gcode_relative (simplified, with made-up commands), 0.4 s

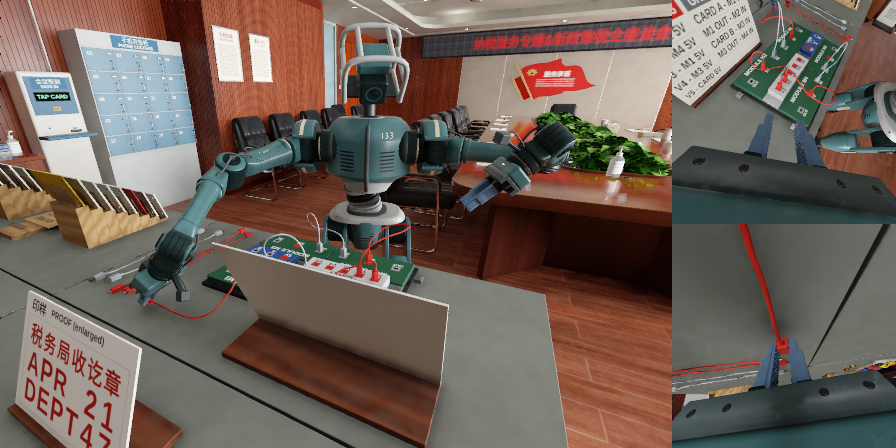R 572 -522 38, -14 -61 -78, 97 -23 0, 15. L 431 249 268, 0 -73 -69, -100 0 0, 30. Base. Camera 1176 31 512, -92 -12 -38, -12 99 -1

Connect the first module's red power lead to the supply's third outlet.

T1 G91 G1 X-25.7 Y40.5 Z58.7 A10.7 B-4.0 C-0.6 S0.0
